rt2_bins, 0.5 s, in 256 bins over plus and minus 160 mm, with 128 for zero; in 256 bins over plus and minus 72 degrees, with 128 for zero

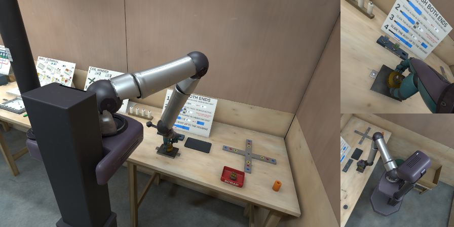R 461 -89 45, 0 3 -100, 100 -6 0, 46, tips 13 15 124, 24 75 125, 6 76 125, -10 42 56, -22 42 51. Base. Camera -402 -387 786, 82 28 -50, 36 -93 7

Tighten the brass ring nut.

0 127 128 128 127 128 67 174 129 128 128 128 128 128 128 128 128 128 128 128 128 128 128 128 128 128
